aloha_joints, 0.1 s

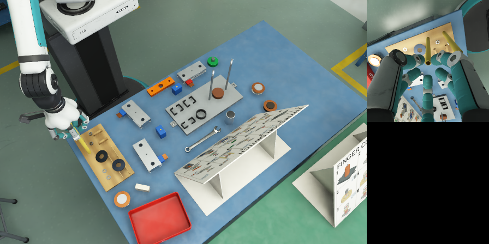R joints 36 25 108 0 48 -137, 472 -300 197, 0 0 -100, -18 98 0, 28, tips 0 -22 146, 21 -7 147, 13 18 147, -13 18 147, -21 -7 147. Torso joints 723. Base. Camera 1035 -326 1025, -36 33 -87, 67 74 0
[0.630, 0.435, 1.877, 0.001, 0.830, -2.383, 0.18, 0.000, -0.022, 0.146, 0.021, -0.007, 0.147, 0.013, 0.018, 0.147, -0.013, 0.018, 0.147, -0.021, -0.007, 0.147, 0.723, 0.000, 0.000, 0.000]

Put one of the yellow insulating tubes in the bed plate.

[0.630, 0.444, 1.878, 0.001, 0.820, -2.383, 0.18, 0.000, -0.022, 0.146, 0.021, -0.007, 0.147, 0.013, 0.018, 0.147, -0.013, 0.018, 0.147, -0.021, -0.007, 0.147, 0.723, 0.000, 0.000, 0.000]
